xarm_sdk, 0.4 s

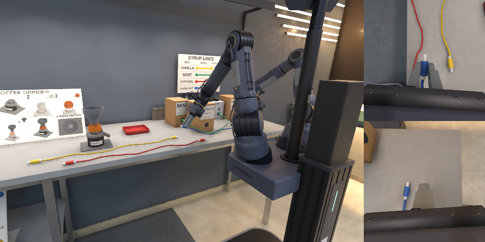R 447 -316 976, 8 -57 -82, -99 -14 0, 0. L 389 317 989, 6 57 -82, 99 -10 0, 14. Base. Camera -521 820 1293, 85 -45 -26, -46 -89 3
right.set_servo_cartesian([447.1, -315.9, 976.0, -180.0, -35.0, -82.0])
right.set_gripper_position(0)
left.set_servo_cartesian([389.1, 317.0, 988.9, -179.8, -34.9, 84.0])
left.set_gripper_position(110)
base.move(0.0, 0.0, 0.0)

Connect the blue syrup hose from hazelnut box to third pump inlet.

right.set_servo_cartesian([470.8, -314.2, 966.2, -180.1, -34.9, -86.7])
right.set_gripper_position(278)
left.set_servo_cartesian([389.4, 317.0, 988.7, -179.8, -34.9, 83.9])
left.set_gripper_position(4)
base.move(0.0, 0.1, 0.0)
